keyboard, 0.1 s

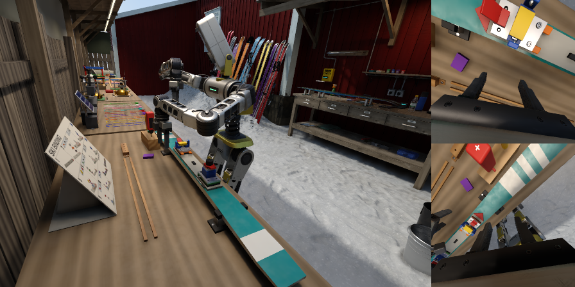R -222 222 1227, 0 100 0, 6 0 100, 49. L -239 385 968, 1 100 0, 61 0 -79, 68. Base. Camera 515, 2 36 93, 100 -6 0

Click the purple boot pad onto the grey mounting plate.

L> a11 f9 w12 q8
